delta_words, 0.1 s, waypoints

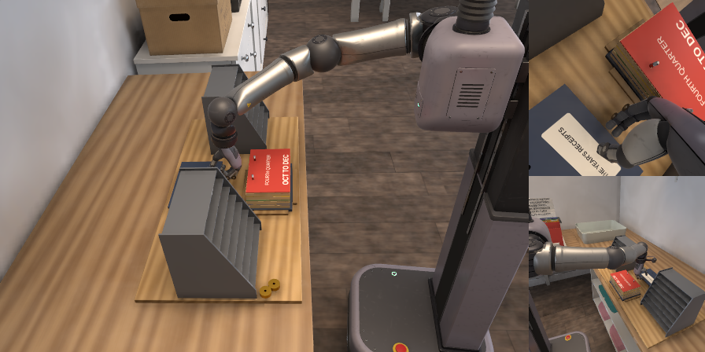R -169 737 913, -64 76 3, 76 64 -4, 18, tips 13 24 105, 20 54 105, 5 54 105, -8 34 55. Base. Camera 1561, -4 64 77, 100 6 0

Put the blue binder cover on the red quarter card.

R left 1 down 3 close 1t500500499i500500500m499500501r500500500 B500500500
